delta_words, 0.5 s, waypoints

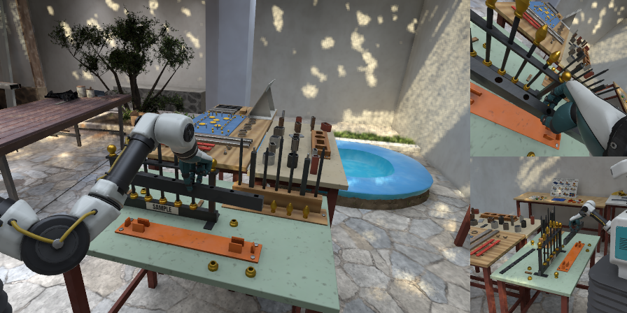R -111 378 701, 1 100 0, 30 0 95, 14, tips 15 31 124, 24 60 125, 5 61 125, -10 43 56, -22 42 51. Base. Camera 585, 1 38 93, 100 -4 0

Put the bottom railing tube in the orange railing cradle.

R left 24 down 106 away 9 ccw 3 close 14t504526489i497486494m500487494r500499500l501500500 B500500500
